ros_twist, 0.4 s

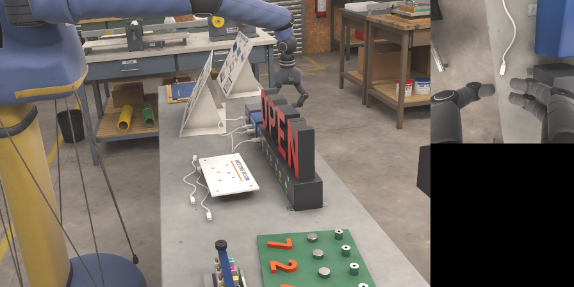R 966 -61 70, 1 8 -100, -99 16 0, 24, tips 0 -24 159, 15 22 160, -15 23 160. Base. Camera 497 -1861 673, 8 93 -37, 99 -12 -8

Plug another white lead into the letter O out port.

twist: {linear: {x: -0.007, y: -0.048, z: -0.099}, angular: {x: 0.00, y: 0.01, z: -0.18}}
gripper: {position: 0.024}
thumb: {thumb_x: 0.000, thumb_y: 0.000, thumb_z: 0.000}
index: {index_x: 0.000, index_y: 0.000, index_z: 0.000}
middle: {middle_x: 0.000, middle_y: 0.000, middle_z: 0.000}
cmd_vel: {linear: {x: 0.000, y: 0.000}, angular: {z: 0.000}}
